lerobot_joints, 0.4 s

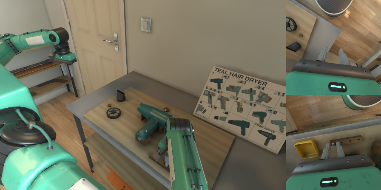R joints 60 86 -71 121 83 -82 35, 423 -457 48, -1 -1 -100, 0 100 -1, 21. L joints 88 58 -73 128 100 -103 91, 435 245 209, -1 0 -100, -35 94 0, 40. Torso joints 572. Base. Camera 67 -594 651, 63 51 -58, 64 -77 2
{"right_j1.pos": 60.2, "right_j2.pos": 86.4, "right_j3.pos": -71.4, "right_j4.pos": 121.1, "right_j5.pos": 82.5, "right_j6.pos": -82.0, "right_j7.pos": 34.7, "right_grip.pos": 19, "left_j1.pos": 88.4, "left_j2.pos": 58.2, "left_j3.pos": -72.6, "left_j4.pos": 128.1, "left_j5.pos": 99.9, "left_j6.pos": -102.9, "left_j7.pos": 91.3, "left_grip.pos": 36, "t1.pos": 571.9, "forward.pos": 0.0, "left.pos": 0.0, "turn_left.pos": 0.0}

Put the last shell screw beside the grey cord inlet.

{"right_j1.pos": 59.8, "right_j2.pos": 86.3, "right_j3.pos": -71.6, "right_j4.pos": 121.0, "right_j5.pos": 82.1, "right_j6.pos": -81.5, "right_j7.pos": 34.8, "right_grip.pos": 19, "left_j1.pos": 88.4, "left_j2.pos": 58.2, "left_j3.pos": -72.6, "left_j4.pos": 128.2, "left_j5.pos": 99.9, "left_j6.pos": -102.9, "left_j7.pos": 91.3, "left_grip.pos": 36, "t1.pos": 571.9, "forward.pos": 0.0, "left.pos": 0.1, "turn_left.pos": 0.0}
